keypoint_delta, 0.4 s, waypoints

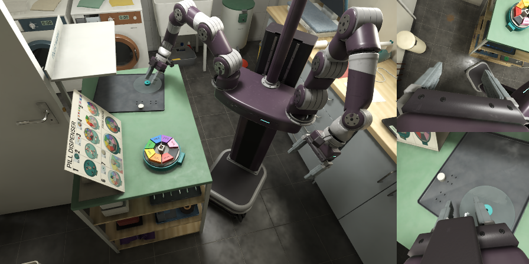R -243 922 1103, -47 74 -48, -70 1 71, 50. L 381 701 425, -42 90 -12, -31 -1 95, 94. Base. Camera 1009, 3 79 62, 100 -4 0

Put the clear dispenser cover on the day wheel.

R484519557480500508492499519 L500500500 B500500500
